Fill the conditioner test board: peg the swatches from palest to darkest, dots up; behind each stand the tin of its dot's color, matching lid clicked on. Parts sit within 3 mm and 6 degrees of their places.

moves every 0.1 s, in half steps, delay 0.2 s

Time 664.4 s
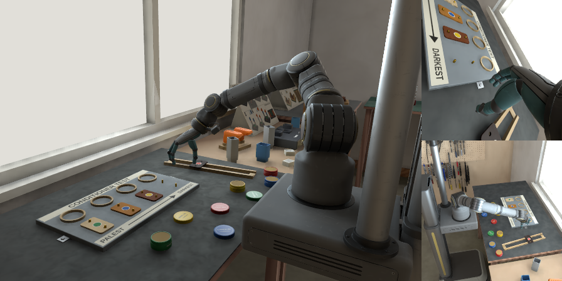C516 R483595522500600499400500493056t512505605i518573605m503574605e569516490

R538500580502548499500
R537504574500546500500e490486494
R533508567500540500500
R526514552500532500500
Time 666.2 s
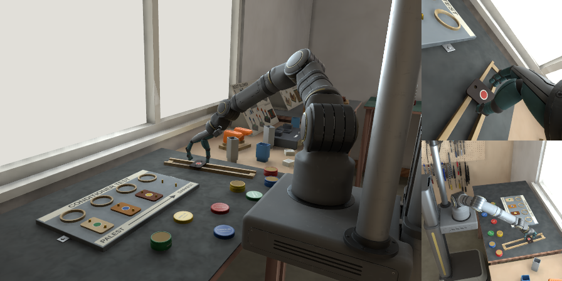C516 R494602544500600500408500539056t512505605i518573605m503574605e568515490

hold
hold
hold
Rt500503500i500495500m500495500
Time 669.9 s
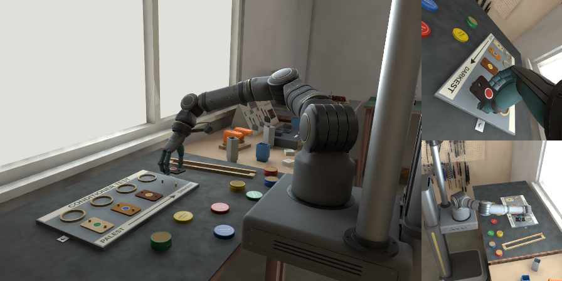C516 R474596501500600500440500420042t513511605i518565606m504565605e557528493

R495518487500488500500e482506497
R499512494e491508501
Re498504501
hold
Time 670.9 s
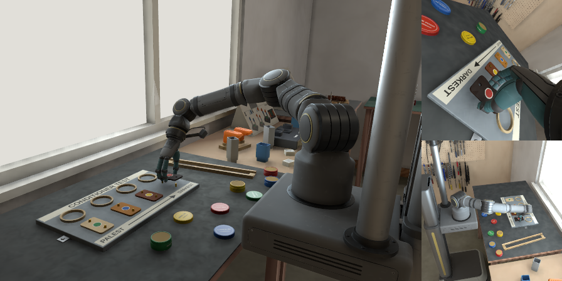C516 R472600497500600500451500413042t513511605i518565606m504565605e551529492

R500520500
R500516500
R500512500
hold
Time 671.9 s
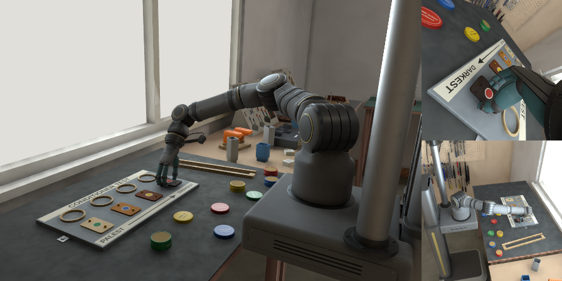C516 R472604497500600500453500412042t513511605i518565606m504565605e549532492

Rt500497500i500503500m500503500
Rt500497500i500503500m500503500
Rt500494500i500507500m500508500
Rt500494500i500507500m500510500
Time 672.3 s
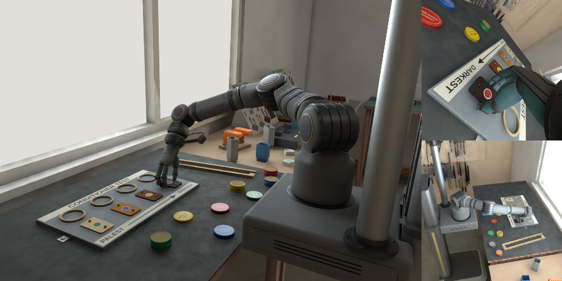C516 R472604497500600500453500412046t513509605i518567606m504567605e549532492

Rt500497500m500510500
Rm500507500
R500498500
R500488500
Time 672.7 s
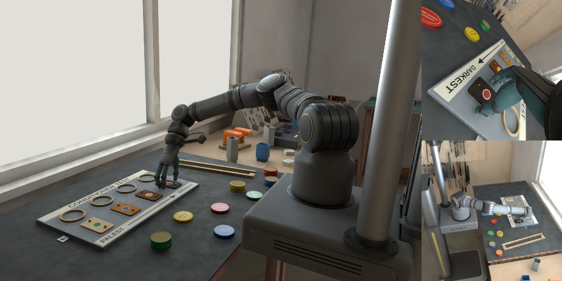C516 R472604497500600500453500412059t512504605i518574606m503577605e549532492

R503476501m500499500
R518460503500506500500m500497500
R541450506500514500500m500496500
R579454511500526500500
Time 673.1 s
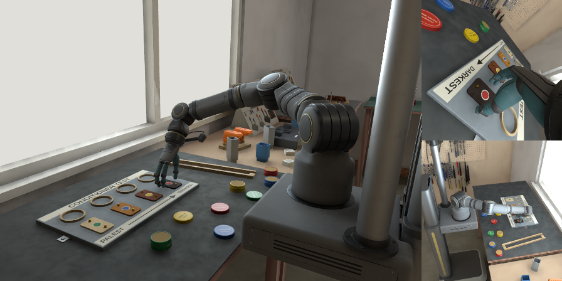C516 R472602497500600500453500412060t512504605i518574606m503578605e549531492

R610466514500536500500
R631482518500544500500
R640492517499546498500
R643498518499548498500e632446456
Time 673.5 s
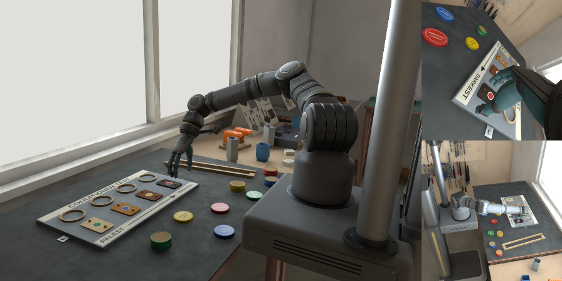C516 R485595499499600500441500420059t512504605i518574606m503575605e562523492

R643500518499548498500
R641500519499548498500
R641500519500548500500
R641500519500548500500
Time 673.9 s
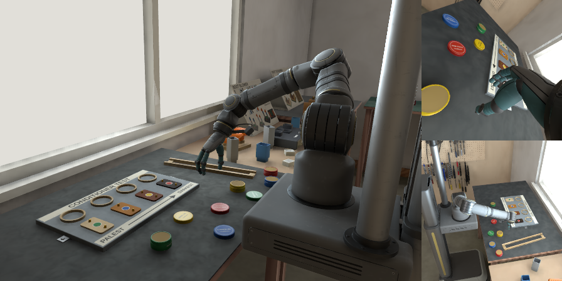C516 R508595502500600501421500439058t512504605i518574606m503575605e585514486

R641500519500546500500
R638500518499546498500
R634502518499544498500
R621508516499540498500e550486428
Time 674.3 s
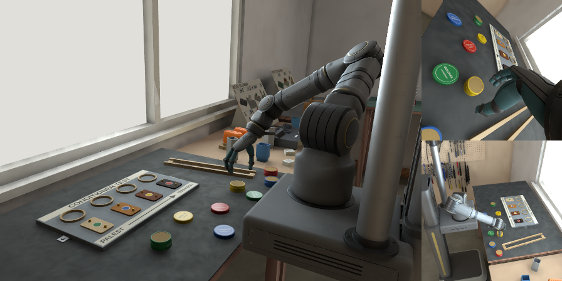C516 R531595505499600501407500462058t512504605i518574606m503575605e603509474

R604514515499534498500
R573518510499526498500
R545520506
R520516502500508500500
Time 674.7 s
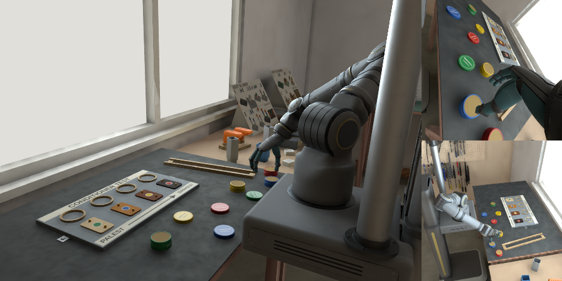C516 R551596507500600500401500484058t512504605i518574606m503575605e613506462

hold
hold
hold
hold
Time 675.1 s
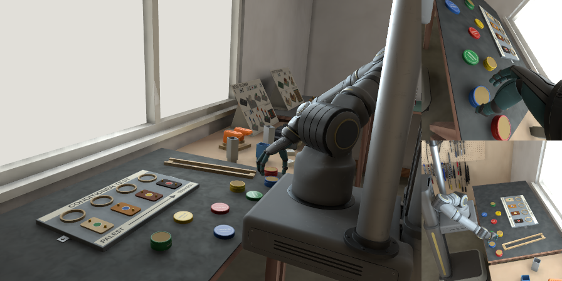C516 R555599508500600500401500489058t512504605i518574606m503575605e615507459

hold
hold
R497500502
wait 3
R498506501
R498512501
R498524501
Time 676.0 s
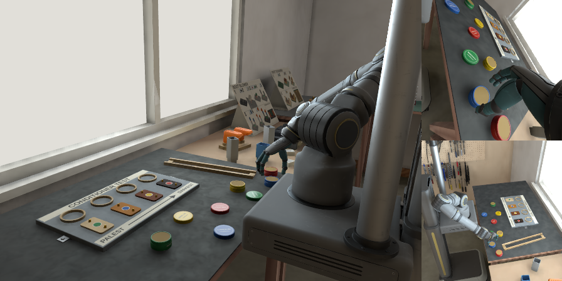C516 R555599508500600500401500489058t512504605i518574606m503575605e615507459

R498530501
R498532501
R498526501
R498516501
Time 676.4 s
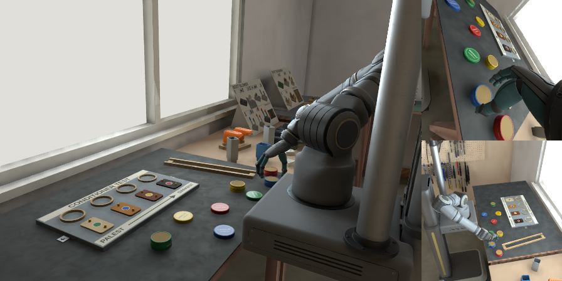C516 R555602508500600500401500489058t512504605i518574606m503575605e615509461

hold
hold
hold
Rt500501500i500498500m500497500
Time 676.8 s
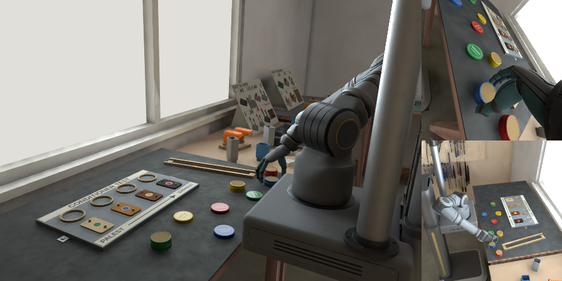C516 R555605508500600500401500489058t512504605i518574606m503575605e615511462

Rt500507500i500493500m500495500
Rt500510500i500494500m500495500
Rm500495500
Rt500503500i500496500m500495500
Rt500499500i500499500m500499500
Rt500503499i500496499m500500499
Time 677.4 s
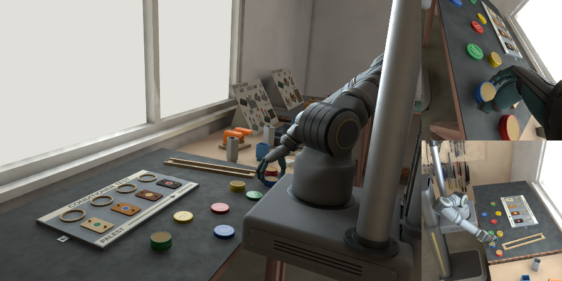C516 R555605508500600500401500489045t512511605i518569606m504570605e615511462

Rt501509499i500495499m500499499
R500498500t501511498i500494499m500498499
R500490500t501511499i500492500m500496500
R497478499
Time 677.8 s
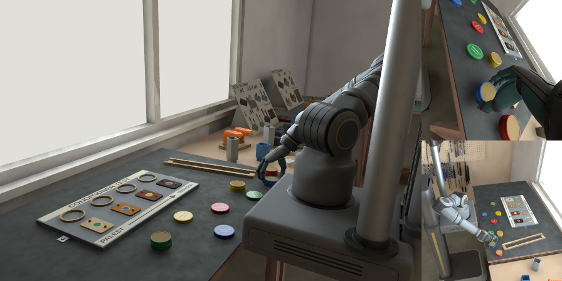C516 R555605508500600500401500489043t512512604i518567605m504568605e615511462

R489458497i499491499m500495500
R473440493
R442438481500498500500t501511499
R410448470
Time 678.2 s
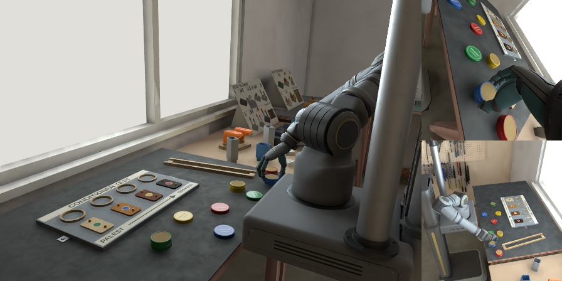C516 R555602508500600500401500489042t513513605i518567606m503567605e615509461

R384468462500496500500
R372482460
R368494457500496500500
R367498456
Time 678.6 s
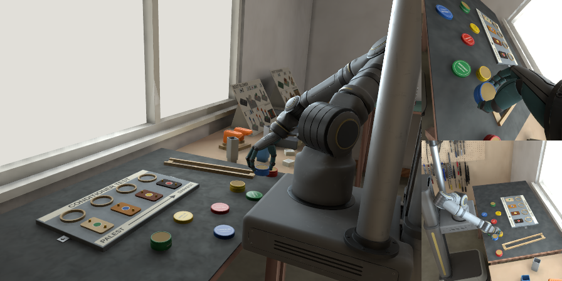C516 R543593504500600500401500488042t513512605i517566605m503566605e610503460

R367500456
R367500456498498501500
R367500456
R367498456499496503500
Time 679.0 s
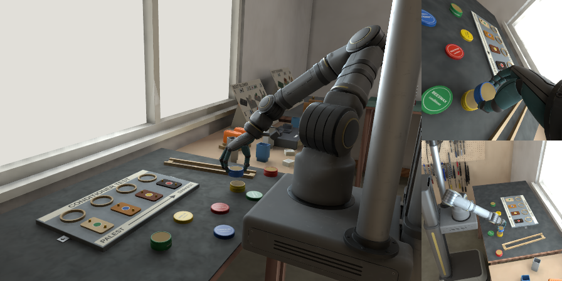C516 R522593497501600500401501486042t513512605i517566605m503566605e599499468

R367498456501496502500
R367498456
R367500456500496500500
R367500456
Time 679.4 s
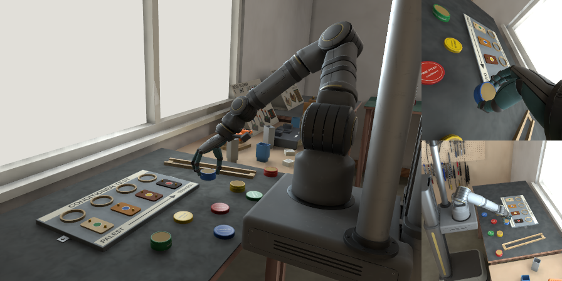C516 R500593490500600500401500485042t513512605i517566605m503566605e583498475

R367500456
R369498455501498502500t500512498i500493499m500497499e379504488
R369498455501496502500
R369498455
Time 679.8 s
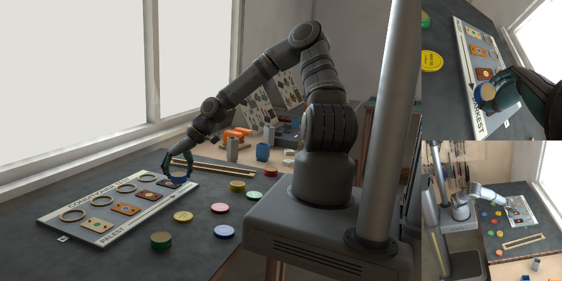C516 R478593482501600499401501483042t513512605i517566605m503566605e563497478

R367498456
R369500455501496502500e400542480
R371502455e408554487
R381506459e420566494
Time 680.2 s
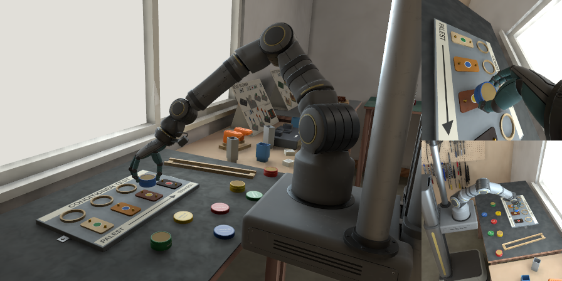C516 R457593475500600500402500481042t512512604i518567605m503567605e544500474

R395514464500498500500e428570496
R414524472e440570496
R442530481e457558498
R469528491e475540501
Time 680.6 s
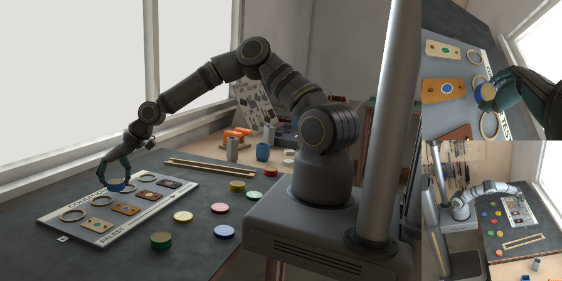C516 R436594468500600500402500480042t512512604i518567605m503567605e530509473

R486518496501500502500
R497508499
hold
hold
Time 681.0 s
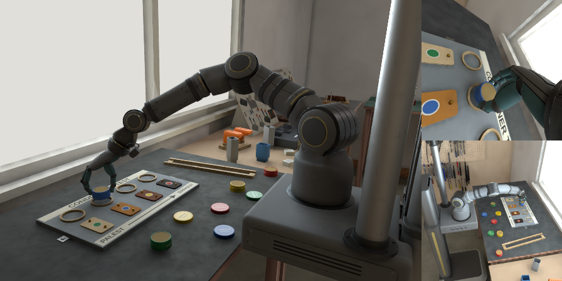C516 R429598466501600500402501479042t512512604i518567605m503567605e524517472

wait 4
R503498501
hold
hold
hold
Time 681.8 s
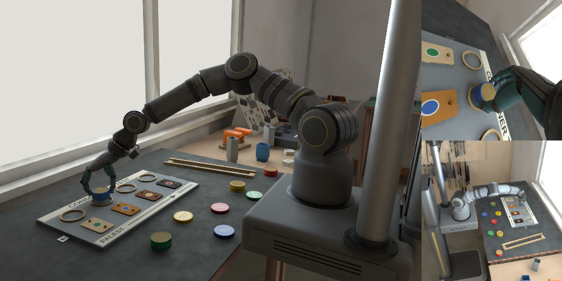C516 R429599466500600500402500479042t512512604i518567605m503567605e524518472

R503504501
R504508500
R504514500e502512508
R503516501e503514510
R502514499e502516511
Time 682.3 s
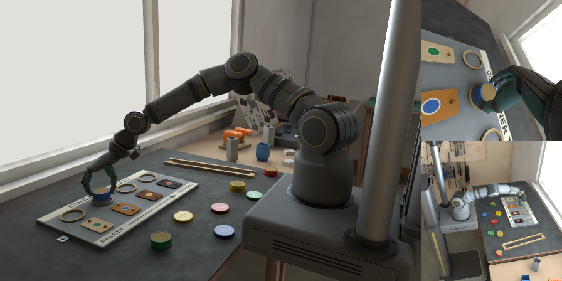C516 R429599466500600500402500479042t512512604i518567605m503567605e524517473

R500512500e499512505
Re500508504
hold
hold
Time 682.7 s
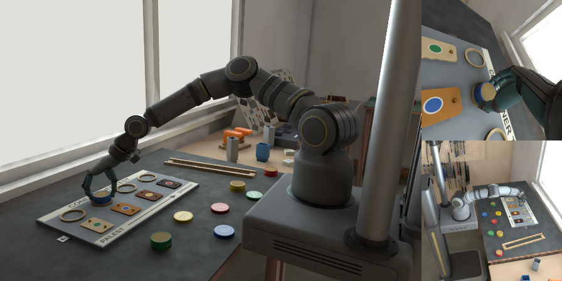C516 R429602465500600500402500479042t512513604i518567605m503567605e525520474

hold
Rt500508499i500494499m500497499
Rt500503500i500498500m500499500
Rt500499500i500501500m500501500
Rt500499500i500502500m500502500
Rt500498500i500502500m500502500
Rt500498500i500502500m500503500
Rt500494500i500505500m500505500
Rt500494500i500506500m500506500
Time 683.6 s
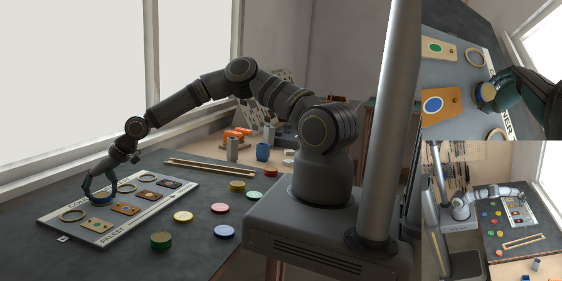C516 R429602465500600500402500479046t512510604i518569605m503569605e525520474

hold
hold
R501498502t501499500
R501490502
R503480498
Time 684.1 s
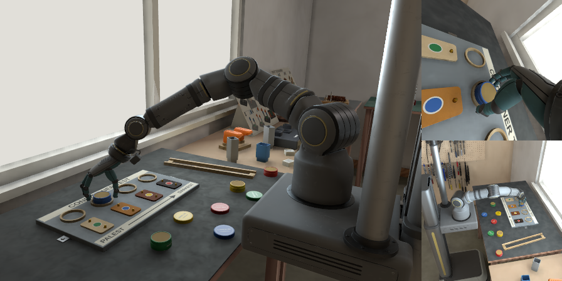C516 R429602465500600500402500479058t512504605i518575605m503575605e525520474

R513468487500496500500e518484508
R529460474500492500500e531474514
R552464451500488500500e542464517
R571474432500482500500e547450509
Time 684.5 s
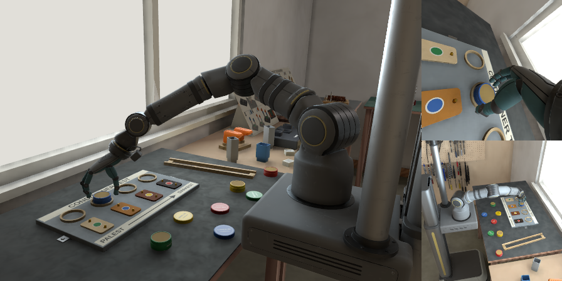C516 R430599465500600500402500478058t513504605i518575605m503575605e525519474

R587486416500480500500
R593494410500478500500
R597498408499476498500
R598500407499476498500
